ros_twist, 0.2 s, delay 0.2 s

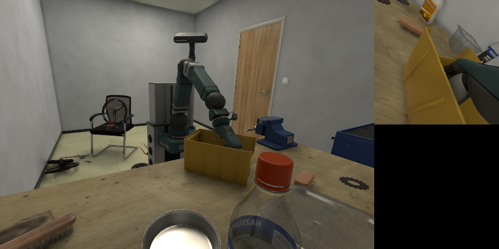R 609 -127 25, 1 4 -100, 95 -30 0, 49, tips 15 13 125, 21 81 125, 4 72 126. Camera 991 -598 326, -79 56 -26, 57 82 3

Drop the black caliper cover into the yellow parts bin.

twist: {linear: {x: 0.000, y: 0.000, z: 0.000}, angular: {x: 0.00, y: 0.00, z: 0.00}}
gripper: {position: 0.064}
thumb: {thumb_x: 0.000, thumb_y: 0.009, thumb_z: 0.000}
index: {index_x: 0.000, index_y: -0.019, index_z: 0.000}
middle: {middle_x: 0.000, middle_y: -0.008, middle_z: 0.000}
